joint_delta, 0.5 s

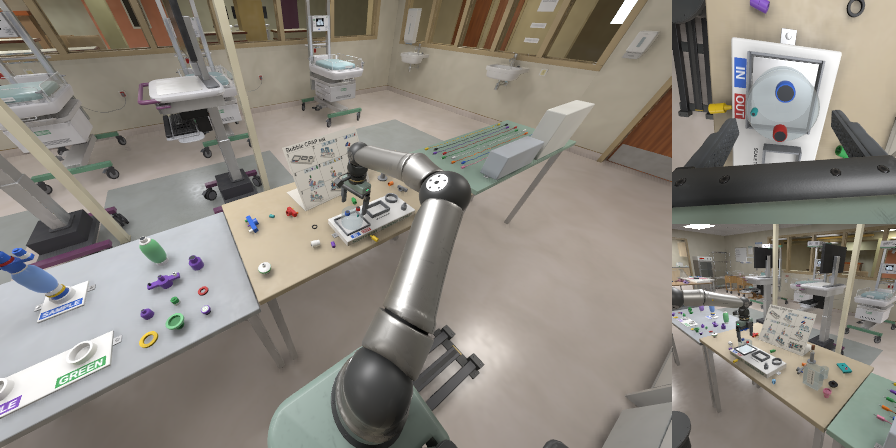R joints 65 59 64 76 -51 75 -104, 567 -326 127, 1 2 -100, 98 21 2, 100. Torso joints 489. Base. Camera 2 107 704, 61 -38 -69, -52 -85 0

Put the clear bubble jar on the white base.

R502522499388588532654500
